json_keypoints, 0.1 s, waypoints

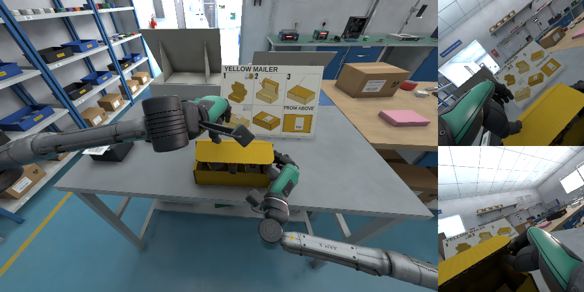R 506 -111 114, 95 26 -18, 32 -81 49, 0, tips 18 40 124, 21 56 127, 4 48 122, -12 46 120, -28 49 109. L 490 39 220, 42 -12 -90, -87 22 -44, 49, tips 15 -15 124, 21 -79 125, 4 -79 125, -12 -79 121, -28 -82 109. Base. Head 6 35. Camera 145 8 474, 73 8 -67, 10 -99 -1
{"right": {"points": [392.3, -142.3, 136.3, 502.8, -102.8, 109.3, 509.2, -119.0, 119.1], "thumb": [18.0, 40.0, 124.2], "index": [21.1, 55.8, 127.1], "middle": [4.1, 47.6, 122.4], "ring": [-12.0, 46.4, 120.1], "little": [-28.0, 49.1, 109.5]}, "left": {"points": [439.0, 53.6, 327.6, 459.8, 46.9, 204.7, 519.7, 32.0, 234.8], "thumb": [15.3, -15.0, 124.1], "index": [20.9, -78.7, 125.5], "middle": [4.0, -78.7, 125.1], "ring": [-12.1, -79.2, 121.4], "little": [-27.6, -81.5, 109.1]}, "base": [0.0, 0.0, 0.000], "head": [0.102, 0.608]}

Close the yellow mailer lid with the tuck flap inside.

{"right": {"points": [394.0, -141.6, 135.2, 503.3, -101.4, 104.7, 510.3, -118.0, 114.8], "thumb": [7.4, 69.2, 108.2], "index": [18.4, 27.0, 113.1], "middle": [4.4, 45.4, 121.2], "ring": [-12.0, 46.8, 120.1], "little": [-27.9, 49.1, 109.5]}, "left": {"points": [441.1, 8.9, 308.9, 460.5, 4.6, 185.7, 520.8, -11.5, 215.0], "thumb": [15.7, -14.9, 124.1], "little": [-27.7, -81.1, 108.8]}, "base": [-0.8, -0.1, 0.000], "head": [0.104, 0.608]}
